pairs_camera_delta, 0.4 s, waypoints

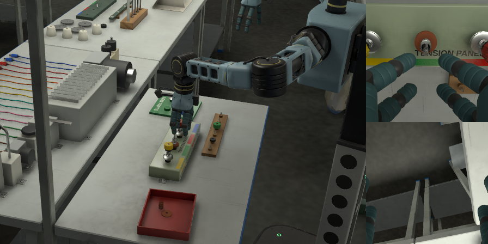R 263 -390 2230, -6 88 47, -48 39 -79, 112, tips 19 -66 131, 19 66 131, -19 66 131, -19 -66 131. L -5 20 1784, -5 88 48, 23 -46 86, 21, tips 18 19 131, 19 -19 131, -19 -19 131, -19 19 131. Base. Camera 981, 6 -88 -47

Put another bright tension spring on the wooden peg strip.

R: position x=+0 y=+0 z=+0 | L: position x=-4 y=+38 z=+18 rotation rx=-0.3 ry=-0.2 rz=+0.3 grip=-1 thumb thumb_x=+0 thumb_y=+0 thumb_z=+0 index index_x=+0 index_y=+0 index_z=+0 middle middle_x=+0 middle_y=+0 middle_z=+0 ring ring_x=+0 ring_y=+0 ring_z=+0 | base forward=+0 left=+0 turn_left=+0.0
